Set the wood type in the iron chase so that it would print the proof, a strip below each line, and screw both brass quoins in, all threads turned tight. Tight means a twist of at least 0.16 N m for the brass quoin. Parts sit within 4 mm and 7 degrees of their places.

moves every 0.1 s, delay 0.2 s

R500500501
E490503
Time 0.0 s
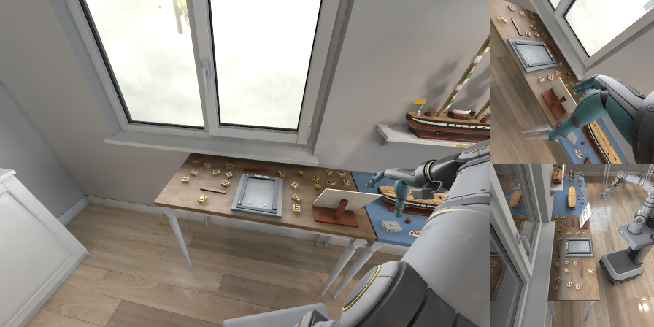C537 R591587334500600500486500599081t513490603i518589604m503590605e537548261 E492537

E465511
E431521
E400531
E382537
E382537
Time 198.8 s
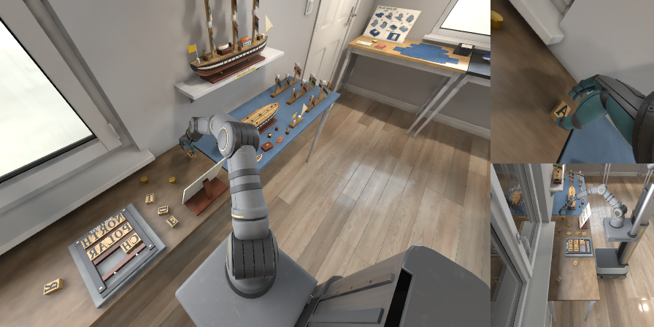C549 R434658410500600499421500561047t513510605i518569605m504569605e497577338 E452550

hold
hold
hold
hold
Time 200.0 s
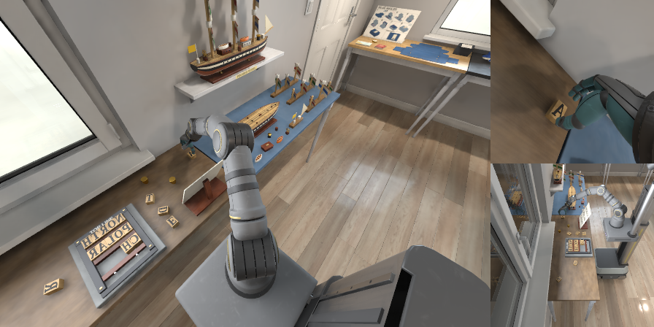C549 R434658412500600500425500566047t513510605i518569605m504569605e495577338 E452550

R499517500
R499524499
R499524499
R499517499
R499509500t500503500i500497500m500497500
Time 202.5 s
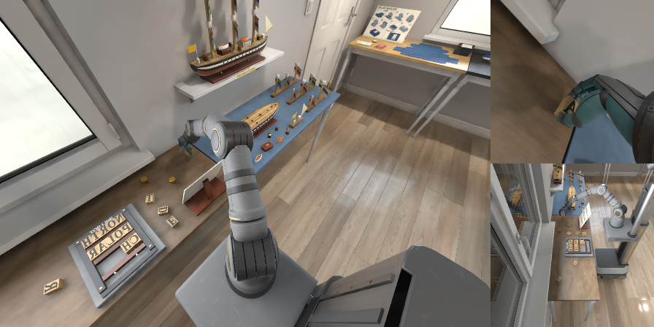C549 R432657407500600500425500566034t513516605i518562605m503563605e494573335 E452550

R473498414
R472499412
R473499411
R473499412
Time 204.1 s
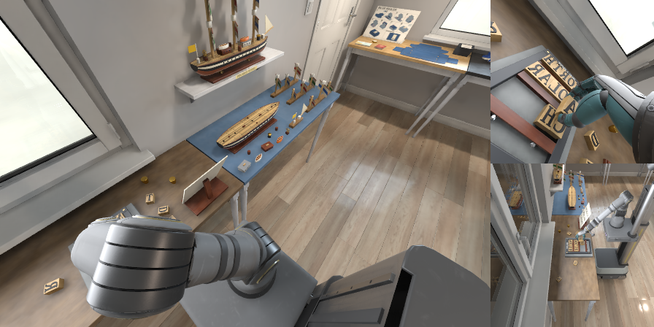C549 R399652303500600500425500567033t512516604i518562605m503563605e476555264 E452550

R498500493
hold
hold
hold
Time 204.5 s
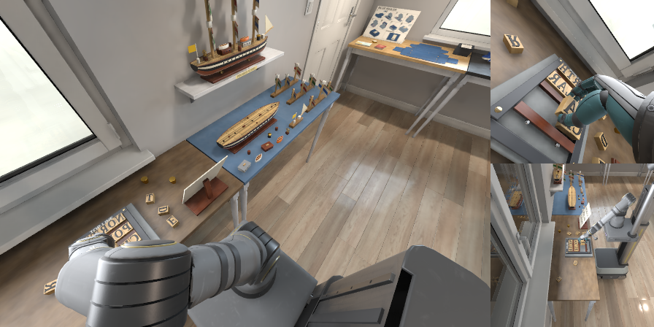C549 R397652295500600500425500566033t512516604i518562605m503563605e476556259 E452550

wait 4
R501499503
hold
hold
hold
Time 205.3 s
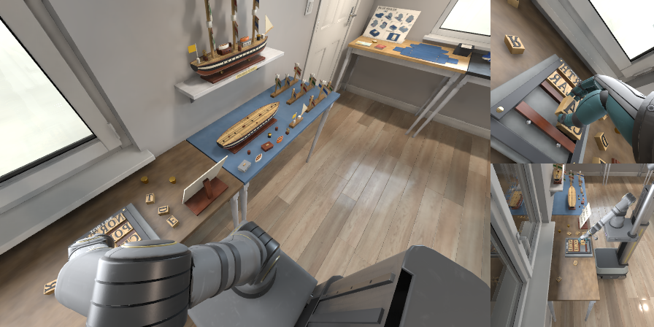C549 R397652295500600500425500566033t512516604i518562605m503563605e476556259 E452550

hold
R500511500
R500522499
R500527500
R502523502
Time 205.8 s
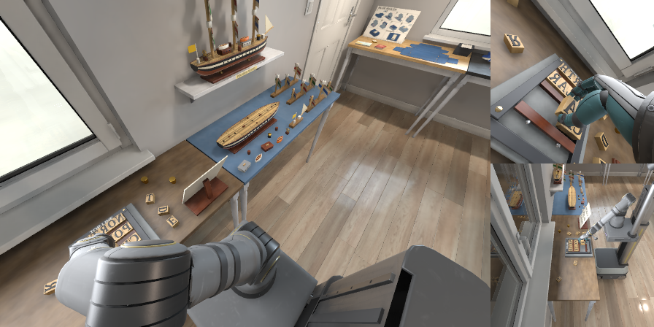C549 R397654295500600500425500566033t512516604i518562605m503563605e476556259 E452550

R503514503
R503507504t501508499i500495499m500497500
Rt500503500i500498500m500499500
R501501502t500499500i500501500m500501500
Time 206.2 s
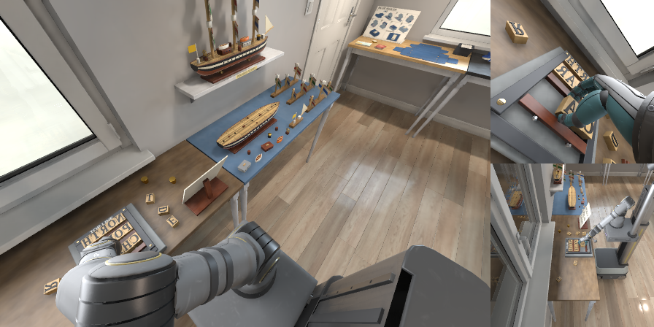C549 R397661295500600500425500566034t512516604i518562605m503563605e472560257 E452550

Rt499499500i500501500m500501500
Rt499498500i500502500m500502500
Rt499497500i500502500m500502500
Rt499496500i500503500m500503500
Rt499496500m500501500
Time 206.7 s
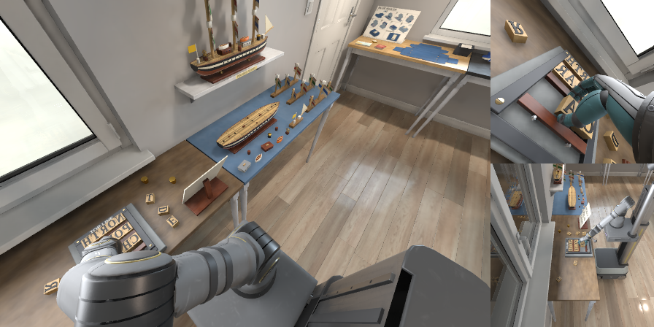C549 R397661295500600500425500566036t513516605i518564605m503564605e471560257 E452550

Rt499496500i500503500
hold
Rt499497500i500503500m500501500
hold
hold
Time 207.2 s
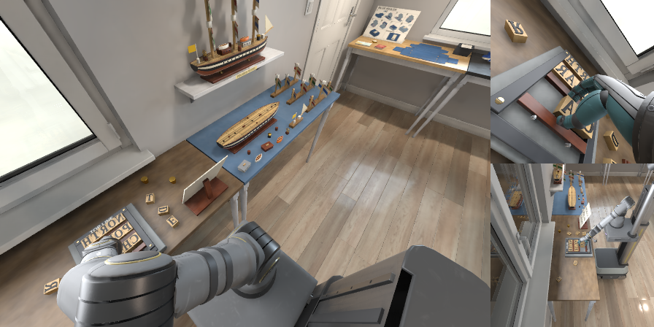C549 R397661295500600500425500566041t513512604i518566605m503566605e471560257 E452550

hold
R501495501
R501488501i499501500
R500480501i499499500
R500476501t500501500i500498500
R500481501
Rt501502500
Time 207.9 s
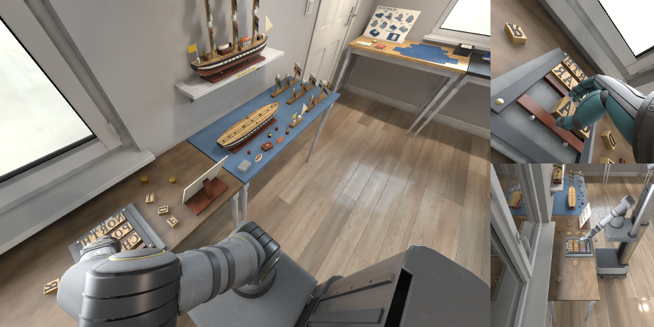C549 R398658295500600500425500566045t512510604i517568605m503567605e473559258 E452550

hold
hold
hold
B504497500
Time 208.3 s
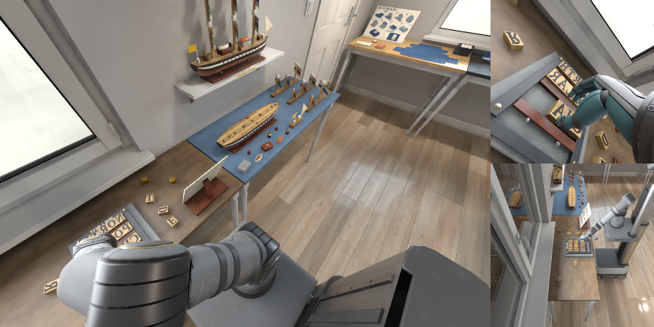C549 R398654295500600500425500566042t513512604i518567605m503567605e476556259 E452550

B513490500
R500500502500500500500 B524481500
B531476500
B528479500
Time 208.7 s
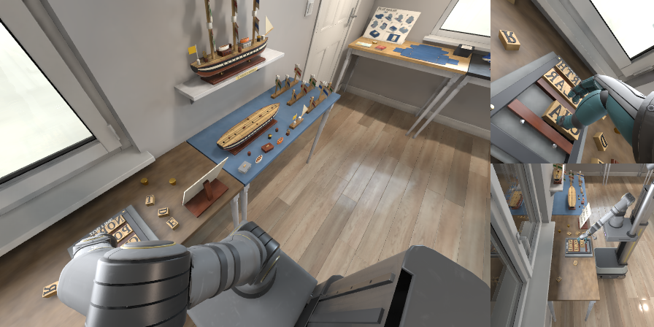C549 R398653296500600500425500566042t513512604i518567605m503567605e476556259 E452550

B516488500
hold
hold
hold
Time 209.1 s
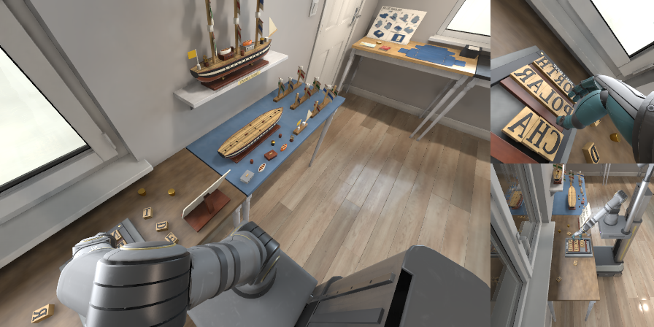C549 R398654295500600500425500566042t513512604i518567605m503567605e476557258 E452550

hold
R495501497500496500500t500499500i500501500m500501500
R489502490500490500500t500498500i500502500m500503500
R477502479500480500500
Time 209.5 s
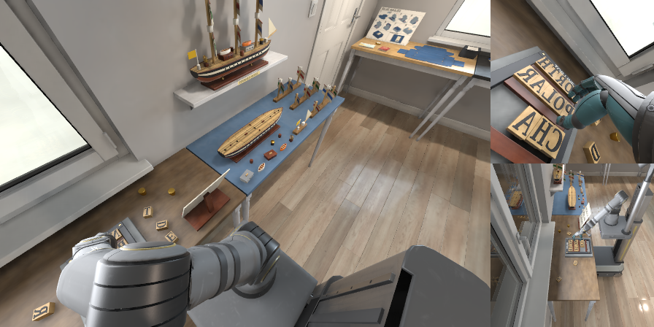C549 R398654295500600500425500566042t513512604i518567605m503567605e476557259 E452550

R466502469500470500500t500498500i500502500
R453501458500459500500
R445500450499452500500
R440500445499448500500
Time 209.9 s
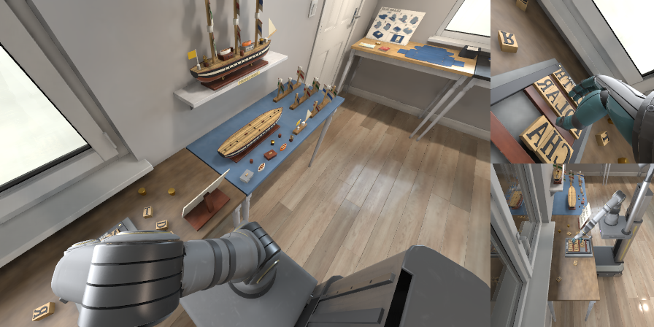C549 R390655288501600501412500547046t513510604i518569605m503569605e473557263 E452550

R439500444499448501500
R443502448498451501500
R449504455498456502500
R461504467497467502500
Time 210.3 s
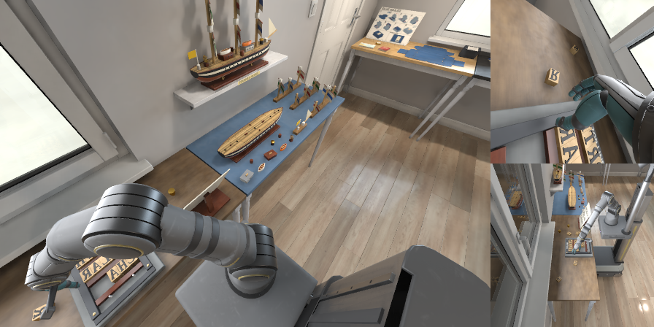C549 R371656269502600502400502491047t513510604i518569605m503569605e461562280 E452550

R473504479498477502500
R485503489498487501500
hold
hold
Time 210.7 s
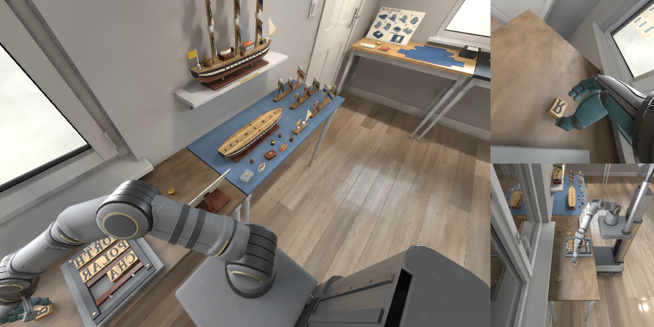C549 R358658258500600501410500455047t513510604i518569605m503569605e450578293 E452550

hold
hold
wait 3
R501508500
R502517500501500500500
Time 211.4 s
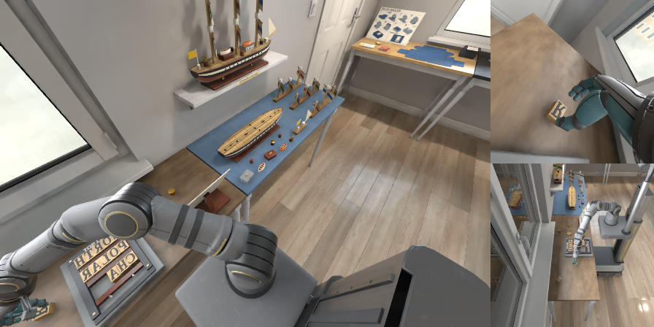C549 R357658257500600500412500452047t513510604i518569605m503569605e448581294 E452550

R502524500
R501525500
R501517500
R501509501t500503500i500497500m500497500
